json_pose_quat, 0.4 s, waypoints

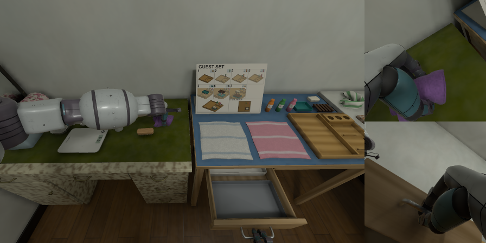R 290 -296 673, 97 1 -23, 23 -1 97, 0, tips 21 51 152, 29 64 154, 6 62 153. L 808 106 797, 4 1 -100, -99 -12 -4, 26, tips 21 -34 153, 30 -81 154, 6 -80 154. Base. Head 0 46. Camera 215 0 1399, 70 0 -72, 0 -100 0
{"right": {"position": [0.290, -0.296, 0.673], "rotation": [0.433, 0.554, 0.556, 0.443], "gripper": 0.000, "thumb": [0.021, 0.051, 0.152], "index": [0.029, 0.064, 0.154], "middle": [0.006, 0.062, 0.153]}, "left": {"position": [0.808, 0.106, 0.797], "rotation": [0.016, -0.748, 0.663, -0.014], "gripper": 0.026, "thumb": [0.021, -0.034, 0.153], "index": [0.030, -0.081, 0.154], "middle": [0.006, -0.080, 0.154]}, "base": [0.000, 0.000, 0.000], "head": [-0.002, 0.800]}

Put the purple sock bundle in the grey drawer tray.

{"right": {"thumb": [0.023, 0.066, 0.147], "index": [0.029, 0.053, 0.150], "middle": [0.006, 0.060, 0.151]}, "left": {"position": [0.774, 0.072, 0.850], "rotation": [0.015, -0.731, 0.682, -0.014], "gripper": 0.023, "thumb": [0.021, -0.036, 0.153], "index": [0.030, -0.079, 0.154], "middle": [0.006, -0.079, 0.154]}}
